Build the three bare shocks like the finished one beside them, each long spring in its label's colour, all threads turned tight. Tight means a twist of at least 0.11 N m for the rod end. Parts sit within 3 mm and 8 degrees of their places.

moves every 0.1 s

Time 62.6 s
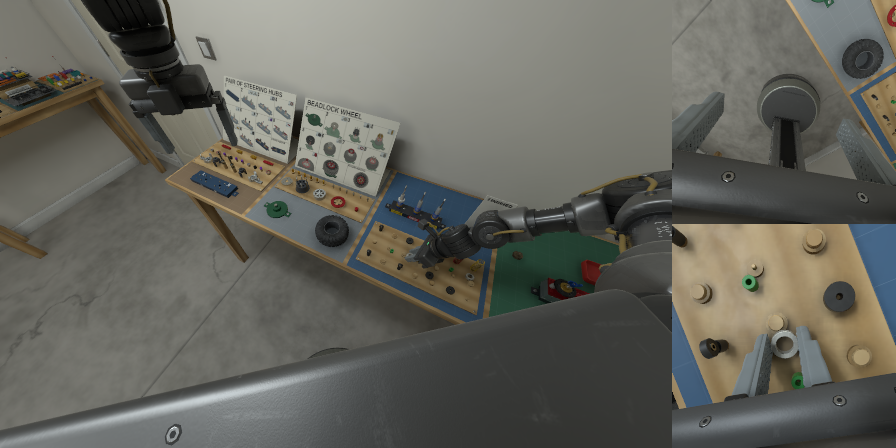C555 R563678342465590526561500580026e631570310 L432567344500600500598500521110e400492291

R503476505500503500500
R507474510500510500500
R510479513500516500500
R512483516500519500500e503488500
R512484518500520500500e501489502
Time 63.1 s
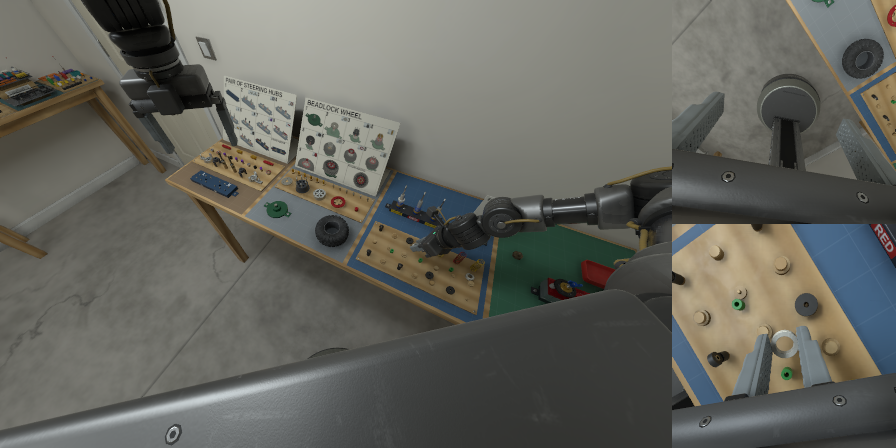C555 R567666348471590533575500566025e634564309 L432567344500600500598500521110e400492291

R512484518500520500500
R513484518500520500500
R514485517500520500500
R513484517500520500500
R513484516500520499500
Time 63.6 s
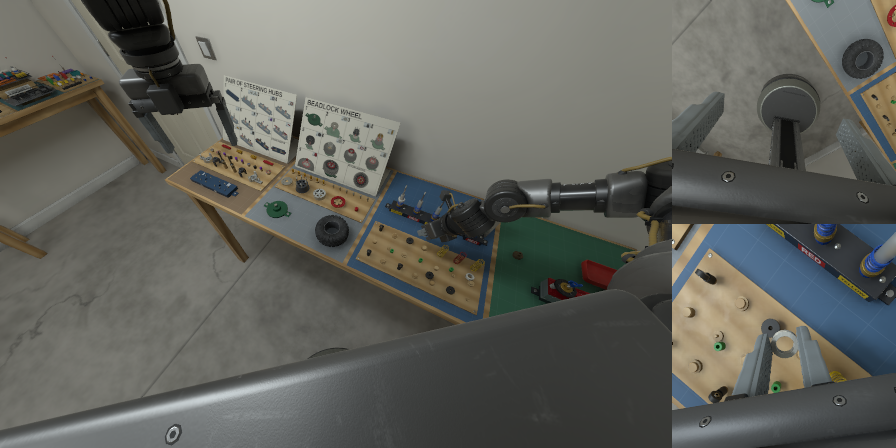C555 R574658357484590541593501536025e634560309 L432567344500600500598500521110e400492291

R513484516500519499500
R513485517500520500500
R513485517500520500500
R513485516500520500500
R513484515500520499500e489488514
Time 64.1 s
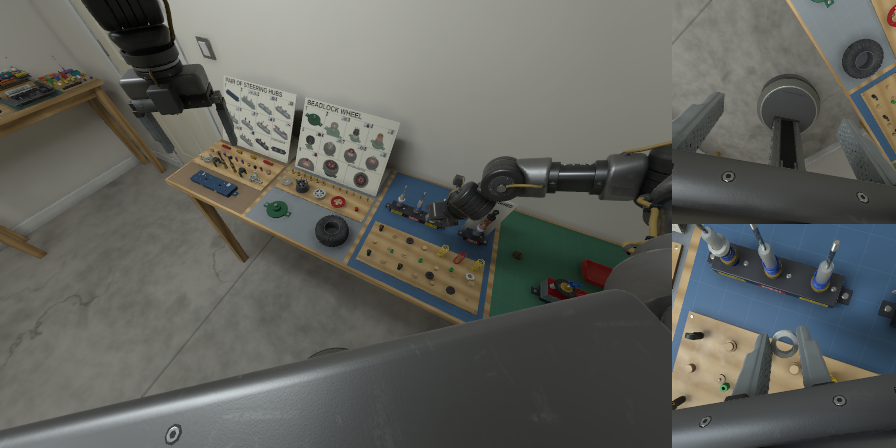C555 R580651364497590544600501505025e631556313 L432567344500600500598500521110e400492291

R513485515499520499500
R513485516500520500500
R514487517500520500500
R515488517500519500500
R515490519500517500500
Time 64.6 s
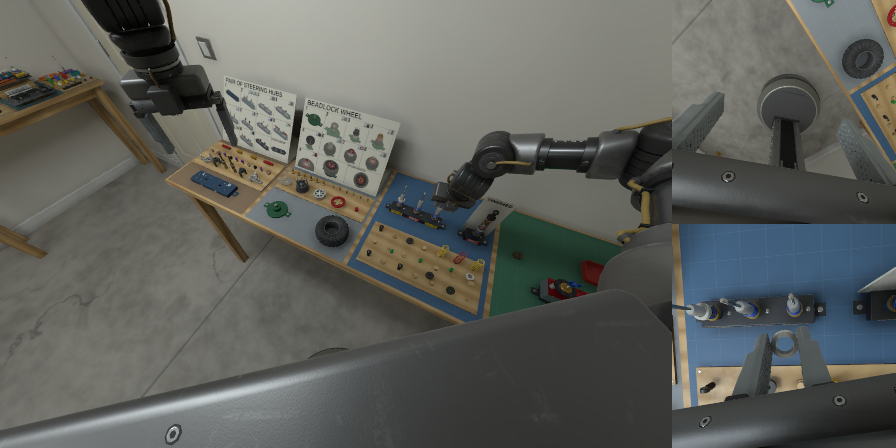C555 R587644373513590542595501469025e626551319 L432568344500600500598500521110e400492291

R516494519500514499500
R515497519500509499500
R512499517
R507500510
R503500504
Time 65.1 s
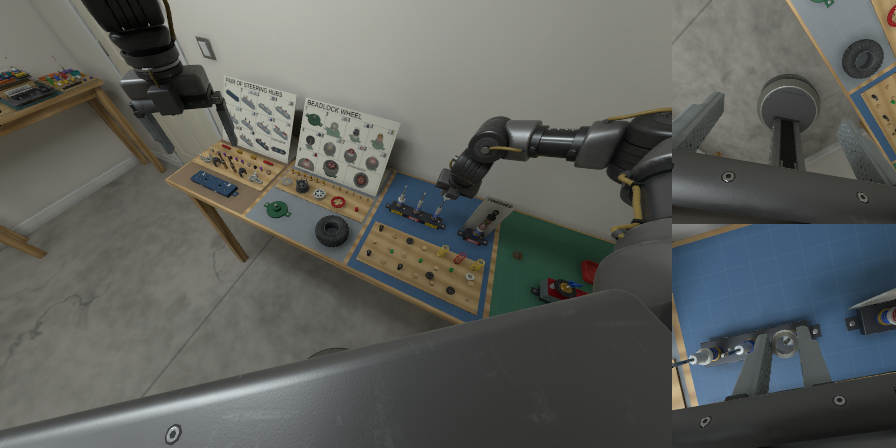C555 R594642382520590539589500453025e623551322 L432568344500600500598500521110e400492290

R500500500
hold
hold
hold
R500513500
